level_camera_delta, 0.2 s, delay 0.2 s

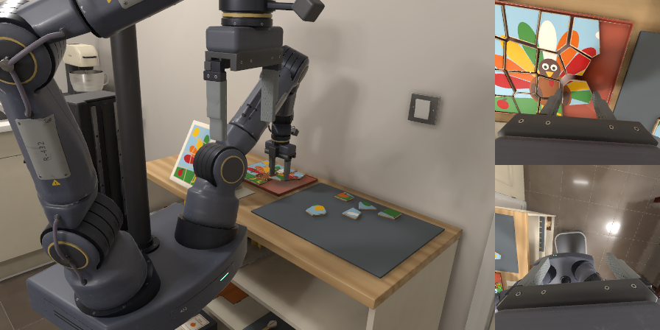R -1 133 529, 0 100 0, -55 0 -84, 110. L 126 546 1377, 0 100 0, 70 0 -71, 58. Base. Camera 587, 1 35 94, 100 -2 0

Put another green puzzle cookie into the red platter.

R500500500 L497504508501497501495 B500500500
